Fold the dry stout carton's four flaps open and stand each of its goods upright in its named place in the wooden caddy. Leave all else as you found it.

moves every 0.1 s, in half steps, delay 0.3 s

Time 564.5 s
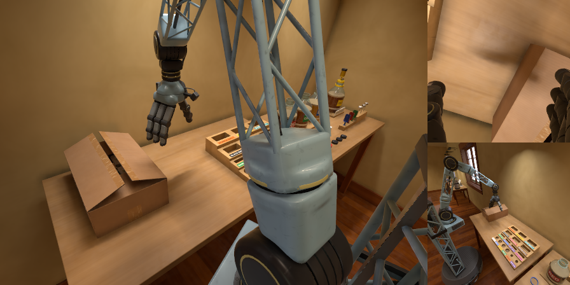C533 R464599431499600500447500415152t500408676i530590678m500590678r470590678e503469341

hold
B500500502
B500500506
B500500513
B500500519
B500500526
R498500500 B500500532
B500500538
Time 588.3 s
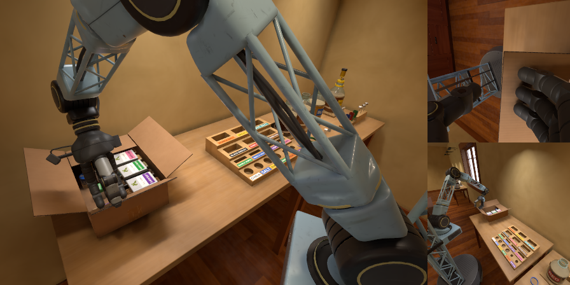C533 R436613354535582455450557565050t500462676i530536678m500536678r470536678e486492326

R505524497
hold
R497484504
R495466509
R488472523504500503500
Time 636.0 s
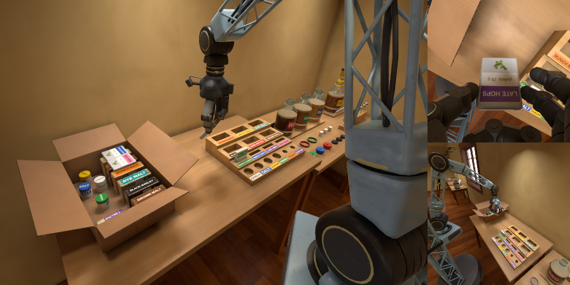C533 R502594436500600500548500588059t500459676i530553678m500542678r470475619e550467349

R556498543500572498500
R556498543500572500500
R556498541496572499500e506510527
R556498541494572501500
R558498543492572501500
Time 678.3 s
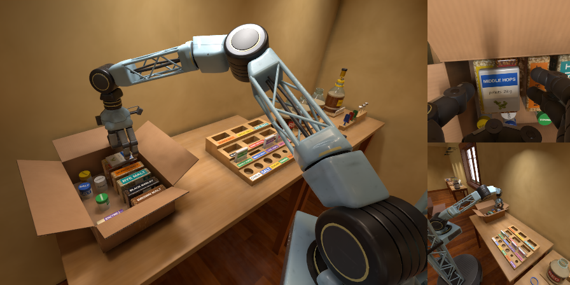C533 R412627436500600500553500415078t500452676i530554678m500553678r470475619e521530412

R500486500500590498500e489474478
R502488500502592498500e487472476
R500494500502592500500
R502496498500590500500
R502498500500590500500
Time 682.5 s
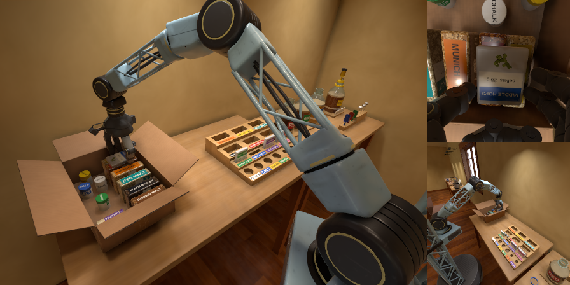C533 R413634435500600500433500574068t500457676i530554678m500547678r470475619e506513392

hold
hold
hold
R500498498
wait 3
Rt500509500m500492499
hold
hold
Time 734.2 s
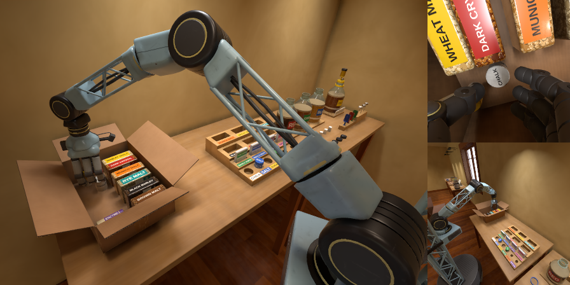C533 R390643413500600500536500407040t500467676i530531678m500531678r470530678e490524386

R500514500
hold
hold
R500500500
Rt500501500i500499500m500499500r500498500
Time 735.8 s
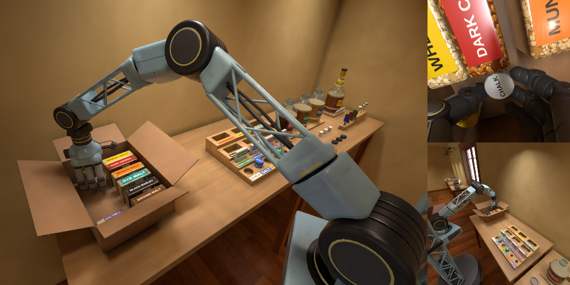C533 R389650413500600500536500407030t500473676i530525678m500525678r470522678e488527386

hold
Rr500499500
Rt500506498m500496499
Rr500499500
Ri500495499
R500496500500502500500
R500478500500506500500
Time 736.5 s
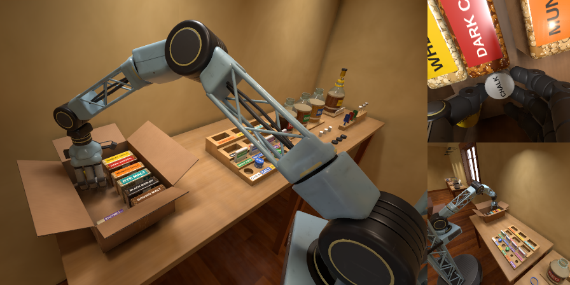C533 R389650413500600500536500407028t500474675i530525678m500525678r470519677e488527386

R500454500500510500500
R500420500500516500500
R500394500500522500500
R502374500500526500500
R504366503500530500500
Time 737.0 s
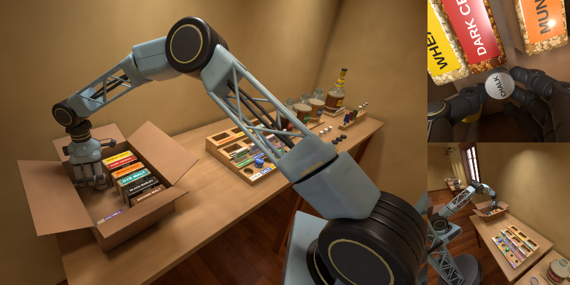C533 R390645413500600500532500405027t500474675i530525678m500525678r470519677e489524385

R514366504500542498500
R530370505500554498500
R553386508500572500500
R577404514500586500500
R592434518498594498500e563432469
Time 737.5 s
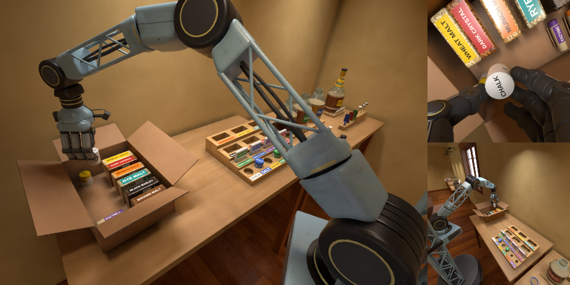C533 R391613413499600500505500400027t500474675i530525678m500525678r470519677e496509378

R601460517498596498500
R606482520500596498500
R608494518500596498500
R610504519500596500500
R612508521500596500500
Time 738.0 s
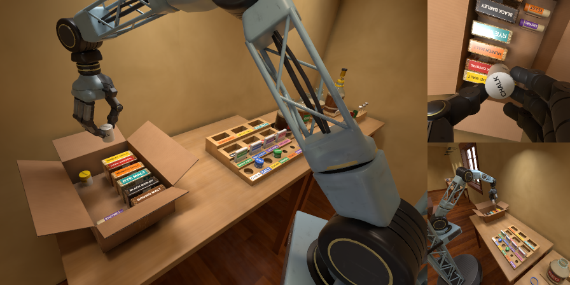C533 R411591416500600500434500425027t500474675i530525678m500525678r470519677e511490368

R612508519498596498500
R611508517498594498500
R610510519500594498500
R612508519500596498500
R613508517500596498500
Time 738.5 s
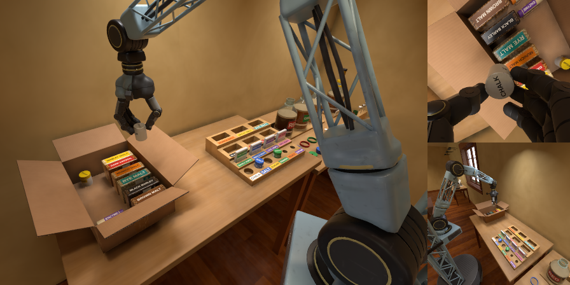C533 R441592422499600500400499505027t500474675i530525678m500525678r470519677e525477357

R610510519500596498500t500505499i500494498
R610508519500596498500
R610508519500596498500
R613510517500594498500
R611508517500594498500
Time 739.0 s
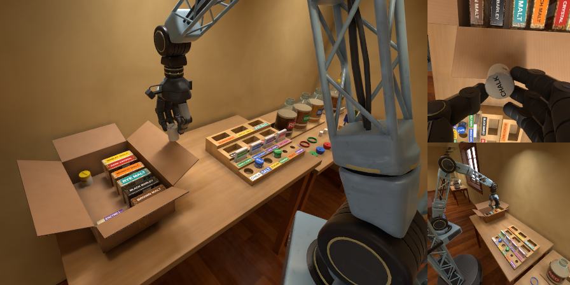C533 R470595427500600500441500580027t500474675i530525678m500525678r470519677e535470349

R610508519500596498500
R610510519500596498500
R610516519500594498500
R609524517500594498500
R603536518500596498500
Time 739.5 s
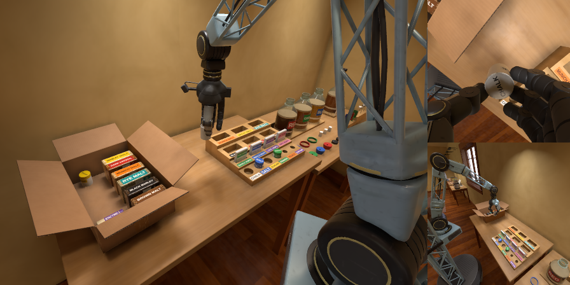C533 R503598432500600500534500594027t500474675i530524678m500525677r470519677e544466344

R597552517502594498500e502508527
R585568513500586498500
R569580511500574498500
R549590508500560498500
R534594505502548498500
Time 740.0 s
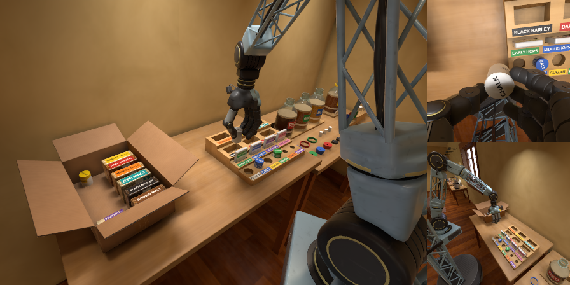C533 R528606437499600500591501542027t500474675i530524678m500525677r470519677e545467347

R520592503502536498500
R510586502502528498500
R504570499500518498500
R502550498500512500500
R500524500
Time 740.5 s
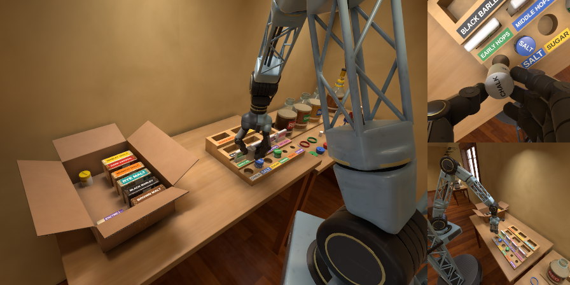C533 R541632439500600499599500487027t500474675i530524678m500525677r470519677e536477365

R500508500
hold
hold
R498504500504500499500
R496510499509500497500
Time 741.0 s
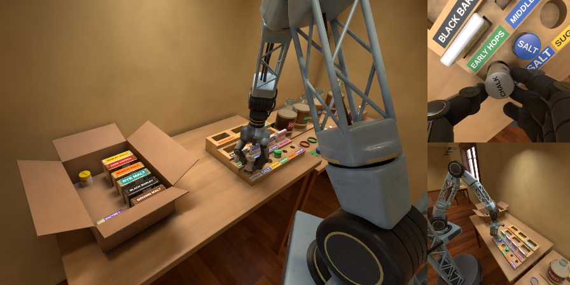C533 R541641439500600499598500479027t500474675i530524678m500525677r470519677e534480370

R496514497
R499516496
R501516496
R501516496
R500516498
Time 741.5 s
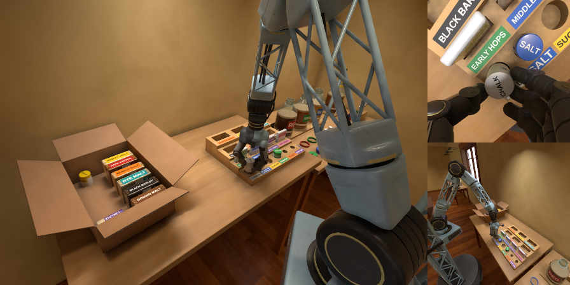C533 R541644439501600503598500479027t500474675i530524678m500525677r470519677e533481370

R500516500
R500516502
R500516502
hold
hold
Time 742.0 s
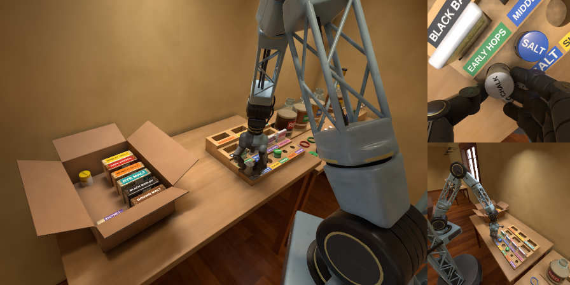C533 R541648438501600503598500479027t500474675i530524678m500525677r470519677e533482373

hold
R500500500
Rt500505499i500495499m500497500
Rt500502500i500498500m500499500
Rt500499500i500501500m500501500
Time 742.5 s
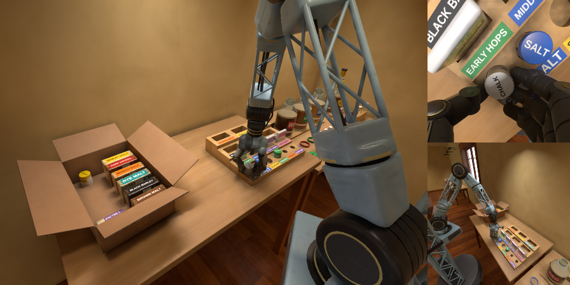C533 R541650439501600503598500479027t500474675i530524678m500525677r470519677e532484375

Rr500501500
Rt500499500i500501500m500501500r500502500
Rt500499500i500501500m500501500
Rt500497500i500503500m500503500r500504500
Rt500495500i500505500m500505500r500508501
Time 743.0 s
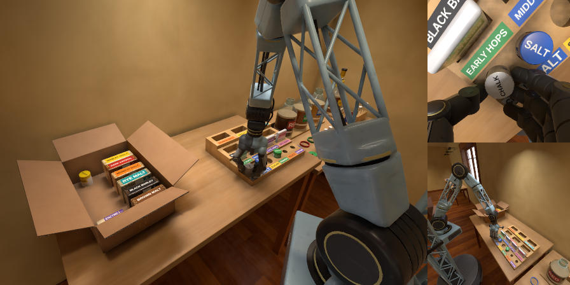C533 R541650439501600503598500479030t500473676i530526678m500526678r470519677e532484375

Ri500504500r500508501
Rm500502500r500506501
Rr500504501
hold
hold
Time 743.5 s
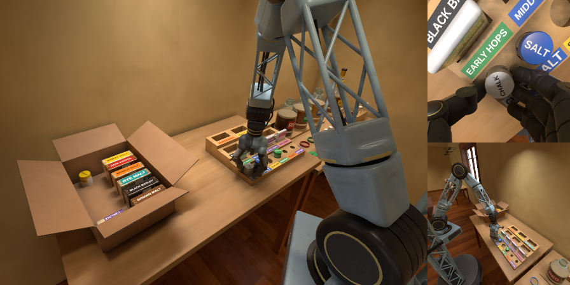C533 R541650439501600503598500479039t500468676i530530678m500530678r470527677e532484375

R500482500
R500464500
R500456498
R500464500
R500478500
hold
